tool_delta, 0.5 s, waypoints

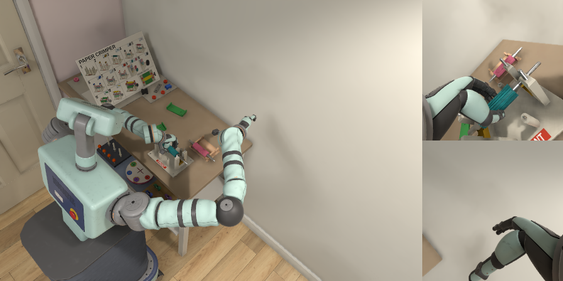R 241 1051 915, 27 88 39, 50 -48 72, 81, tips 13 -10 103, 18 89 104, 3 90 105. L -74 1289 968, 2 100 -2, -69 0 -72, 22, tips 13 -23 104, 20 -57 105, 6 -57 105. Base. Camera 1363, 7 78 62, 100 -9 0

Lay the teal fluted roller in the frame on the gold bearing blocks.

R500500500i500500500 L500501511500500500485t500482494i499509498m499510496 B500500500
